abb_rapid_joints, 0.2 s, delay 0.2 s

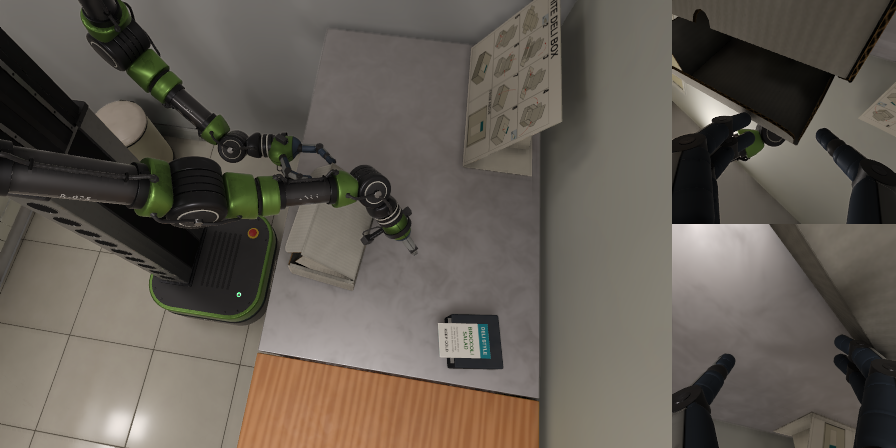R joints -22 38 36 -41 -53 -87, 707 -16 65, 17 17 -97, -69 72 0, 109, tips 0 -64 145, 12 62 146, -12 63 147. L joints -27 -18 81 -123 -44 57, 492 79 154, 85 -49 18, 52 83 -20, 69, tips 0 44 146, 12 -44 146, -12 -40 147. Torso joints 844. Base. Camera 625 -376 1084, -7 33 -94, 99 15 -2
T_ROB_R: MoveAbsJ [-22.0,38.1,35.8,-41.3,-52.8,-87.2], vmax, fine, tool0;
T_ROB_R: g_MoveTo 109.2;
T_ROB_R: Set_thumb [0.0,-63.7,145.5];
T_ROB_R: Set_index [11.5,62.3,146.4];
T_ROB_R: Set_middle [-11.5,62.9,146.6];
T_ROB_L: MoveAbsJ [-26.7,-18.4,81.2,-123.1,-44.4,57.4], vmax, fine, tool0;
T_ROB_L: g_MoveTo 68.8;
T_ROB_L: Set_thumb [0.0,44.2,145.6];
T_ROB_L: Set_index [11.5,-43.8,146.5];
T_ROB_L: Set_middle [-11.5,-39.6,146.7];
Set_torso [844.2];
Set_base [0.0,0.0,0.0];

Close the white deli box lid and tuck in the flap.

T_ROB_R: MoveAbsJ [-22.0,37.8,36.2,-41.3,-52.7,-87.4], vmax, fine, tool0;
T_ROB_R: g_MoveTo 111.5;
T_ROB_R: Set_thumb [0.0,-63.7,145.4];
T_ROB_R: Set_index [11.5,66.6,145.1];
T_ROB_R: Set_middle [-11.5,63.2,146.5];
T_ROB_L: MoveAbsJ [-19.9,-19.7,87.4,-133.9,-35.0,44.5], vmax, fine, tool0;
T_ROB_L: g_MoveTo 77.2;
T_ROB_L: Set_thumb [0.0,47.6,145.5];
T_ROB_L: Set_index [11.5,-48.0,146.2];
T_ROB_L: Set_middle [-11.5,-46.3,146.7];
Set_base [0.1,0.0,0.0];
